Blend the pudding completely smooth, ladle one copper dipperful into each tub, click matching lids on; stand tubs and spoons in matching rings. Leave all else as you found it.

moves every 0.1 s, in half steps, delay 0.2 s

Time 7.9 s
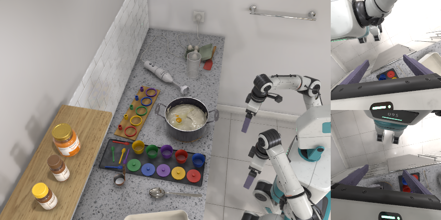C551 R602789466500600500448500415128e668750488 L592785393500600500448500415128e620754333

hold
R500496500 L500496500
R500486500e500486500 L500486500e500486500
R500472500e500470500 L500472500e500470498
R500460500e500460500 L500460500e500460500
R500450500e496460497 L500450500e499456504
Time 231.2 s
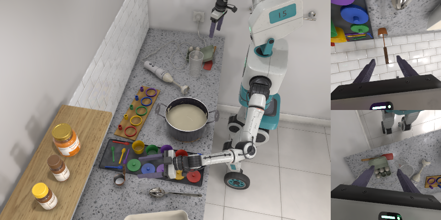C551 R578786642494600504442500418085e641737683 L467815416403524501499500400080e600818443

L472508497
L454512499500504500500
L441516499
L439514498
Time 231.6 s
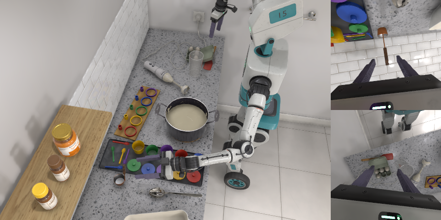C551 R578786642494600504442500418085e641737683 L461816416403524503497500400080e594816444

L443514499
L447514500
L449514502
L461510502
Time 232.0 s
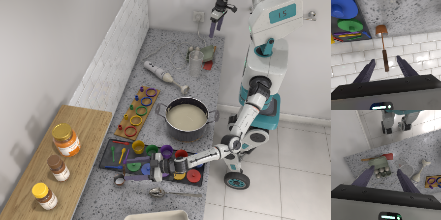C551 R578786642494600504442500418085e641737683 L449819416403524503496500400080e579812451

L475504502500500500500
L490500500
hold
hold
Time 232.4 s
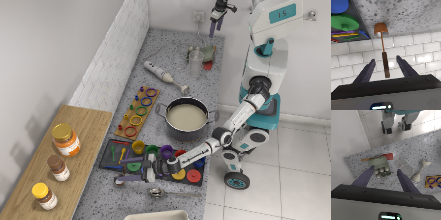C551 R578786642494600504442500418085e641737683 L443821416403524504496500400080e570807456

L500500500500500500460
L500500500500500500460
L500500500500500500460
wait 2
L500500500500500500460
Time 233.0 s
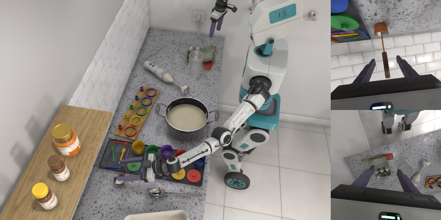C551 R578786642494600504442500418085e641737683 L443821416403524504496500400071e570808456

L500500500500500500460
hold
hold
hold
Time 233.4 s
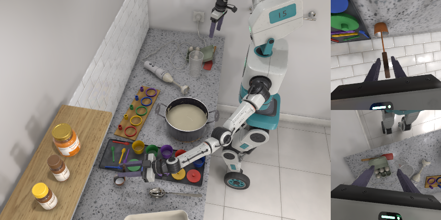C551 R578786642494600504442500418085e641737683 L443821416403524504496500400040e570808456

hold
hold
L500496500
L500480500
L500462500
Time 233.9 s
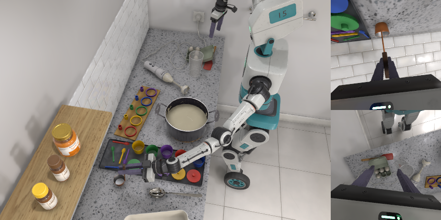C551 R578786642494600504442500418085e641737683 L443821416403524504496500400015e570808456

L500452500
L500454500
L500474500
L500492500
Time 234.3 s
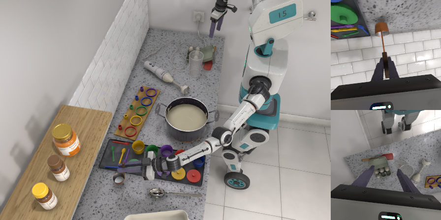C551 R578786642494600504442500418085e641737683 L443813416403524503496500400015e571805455

L500500500
hold
L502498502
L509494510498502498500
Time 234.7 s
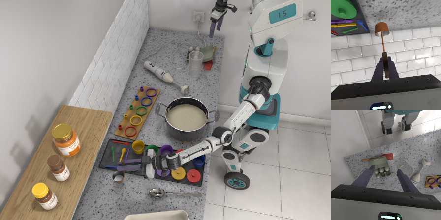C551 R578786642494600504442500418085e641737683 L443811416403524504496500400015e571804455

L517488519495506495500
L532478538489512492500
L548470556485518490500
L557462570482524487500
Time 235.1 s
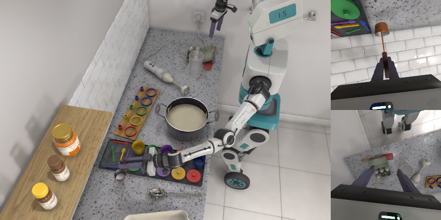C551 R578786642494600504442500418085e641737683 L447808421404528507492496400015e576806451

L564458579480526485500e558468455
L566458582478526484500e555456458
L568458582479528482500e541456470
L568458580481528483500
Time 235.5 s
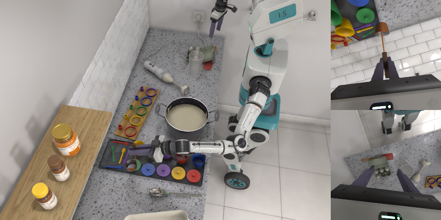C551 R578786642494600504442500418085e641737683 L460800437410539517474483405015e589801441

L568458578480526485500
L569458576478526484500
L569456576479526482500
L569454576481526483500
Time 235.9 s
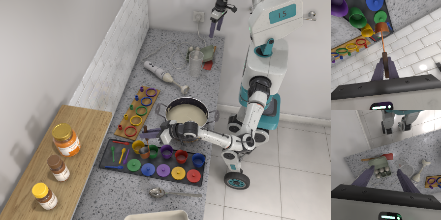C551 R578786642494600504442500418085e641737683 L474791454420554526454472416015e593793438

L569458576480526485500
L566464578481526483500
L560476581483524481500
L551494587487522480500
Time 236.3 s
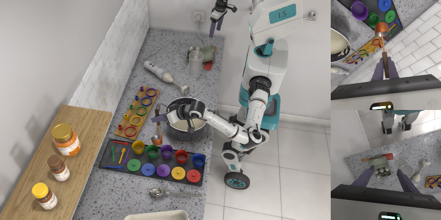C551 R578786642494600504442500418085e641737683 L489783471433568530436468431015e598774436

L541512594492522476500
L533526599494520475500
L528532600494520475500
L528534600496518475500
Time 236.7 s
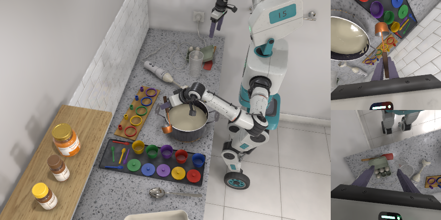C551 R578786642494600504442500418085e641737683 L499785491451581533421475444015e597756442

L528534600496518475500
L529534598496518475500
L527536596496518477500
L524548579499514482500
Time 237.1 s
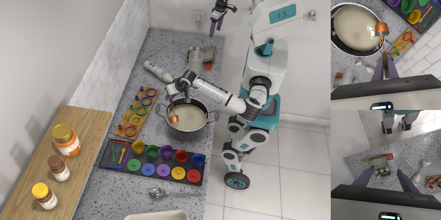C551 R578786642494600504442500418085e641737683 L505793513473590535411489457015e588744453

L517560556502510486500
L512574526505506493500
L507584505508504499500
L503578494515500505500
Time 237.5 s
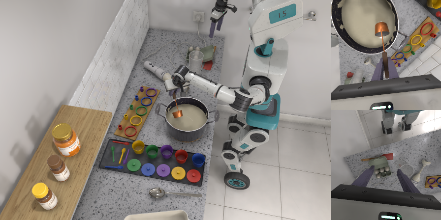C551 R578786642494600504442500418085e641737683 L509806526486592536407500464015e581743458

L504562490519500507500
L504538487523500510500
L504514487529500511500
L507496485533500511500
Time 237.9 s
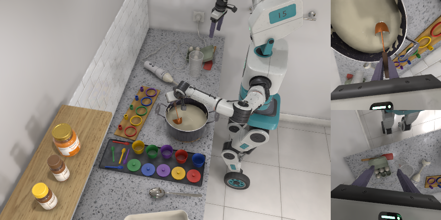C551 R578786642494600504442499418085e641737683 L510820524481585549406500465015e584757448

L507488483532500513500
L507490483534500514500
L507492481537500512500
L509494479537502512500
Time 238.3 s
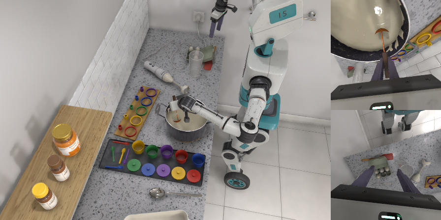C551 R578786642494600504442499418085e641737683 L512818520473569568407499464015e594780437

L510496477535502512500
L510500473535500512500
L511502471535500512500
L511504471533500511500
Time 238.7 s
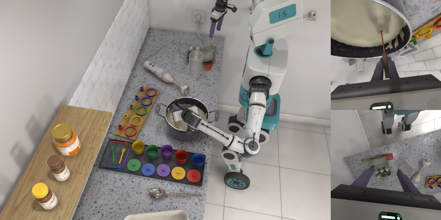C551 R578786642494600504442499418085e641737683 L513816515468545583407500465015e603810438

L510504473527500510500
L507502481519500507500
L504500488512500504500
L501500494506500503500
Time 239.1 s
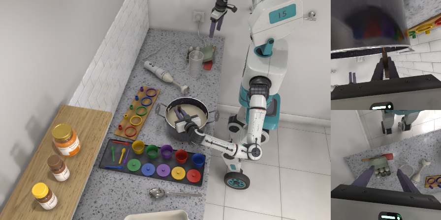C551 R578786642494600504442500418085e641737683 L516817510465524591407500464015e610825444

L500500498e502496498
hold
hold
hold
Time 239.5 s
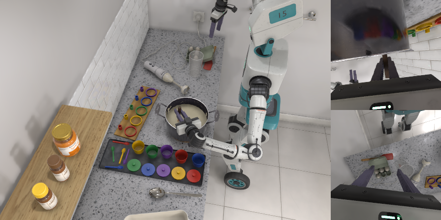C551 R578786642494600504442500418085e641737683 L516817509465522591407500464015e611826444

hold
hold
hold
L500486500
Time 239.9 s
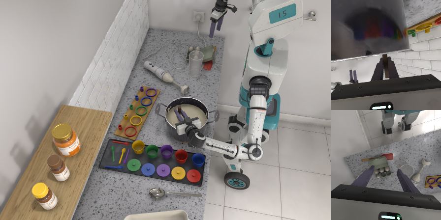C551 R578786642494600504442500418085e641737683 L516817509465522591407500464015e611826444

L500470500
L500442500
L500420500
L498404498500498500500e477456482
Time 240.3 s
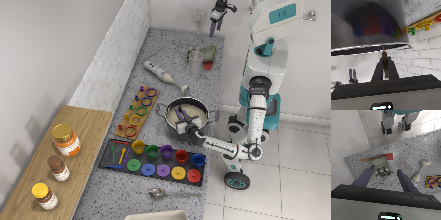C551 R578786642494600504442500418085e641737683 L516811509465522591407500464015e609823443

L495404495500496500500e481454481
L486418488502486500500e490466486
L475434478502476502500
L467452468502470502500
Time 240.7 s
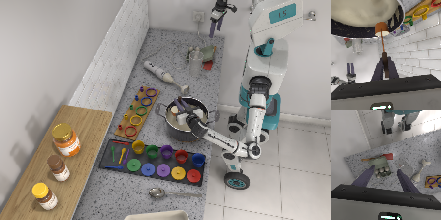C551 R578786642494600504442500418085e641737683 L514791507461523589408500460015e605814440

L460462461502466500500
L458468461502462500500
L458474461500462500500
L456484458503464496500
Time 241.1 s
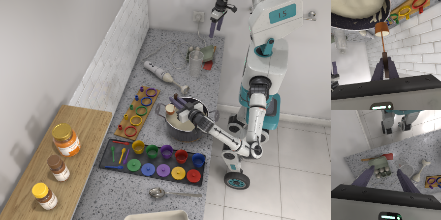C551 R578786642494600504442500418085e641737683 L506782500439522577422500438015e606812439

L452496458503464494500
L448510459503462492500
L448518459504464490500
L448522459506464489500e497468491
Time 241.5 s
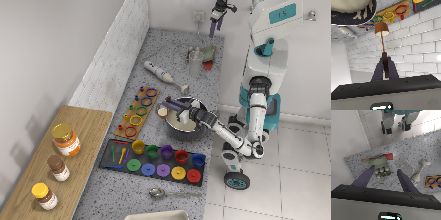C551 R578786642494600504442500418085e641737683 L495781491421524557442504419015e607809437

L448522457506464489500
L448522457504464488500
L448522457504464488500
L450522457504464490500
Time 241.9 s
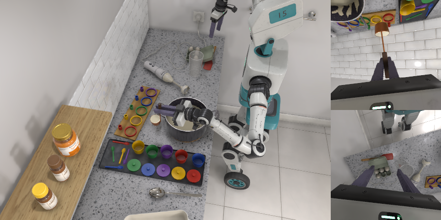C551 R578786642494600504442500418085e641737683 L484786482411530535466511406015e606802436

L450524457506464489500
L452524458506464489500
L458520461506466489500
L476512476503478494500
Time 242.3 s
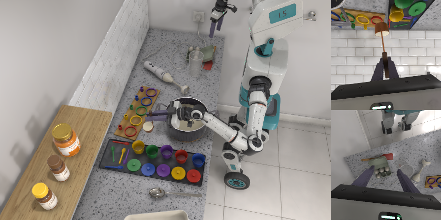C551 R578786642494600504442500418085e641737683 L473791472408536512493515401015e600792435

hold
L500500498
hold
L498500498502498498500
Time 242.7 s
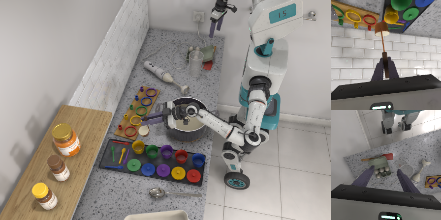C551 R578786642494600504442500418085e641737683 L469793469408539503503517401015e597787436

L488512486508488491500
L476522474514480486500
L474528471519476485500
L480528472523476483500
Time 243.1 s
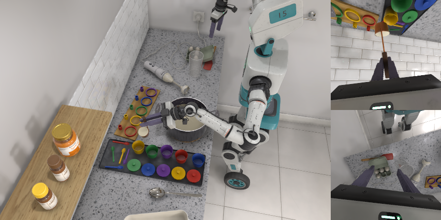C551 R578786642494600504442500418085e641737683 L466795466410544498512522403015e594781437

L484526473525478482500
L484528473525480482500
L484530475525478482500
L486528475525478482500
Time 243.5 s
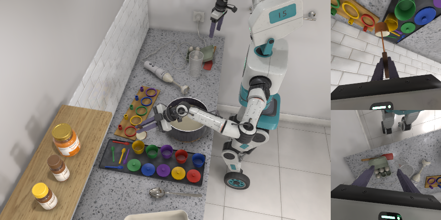C551 R578786642494600504442500418085e641737683 L462802460418556493532536412015e588772441

L490526476527480484500
L494524475527480486500
L498522473528478488500
L500522474528478490500
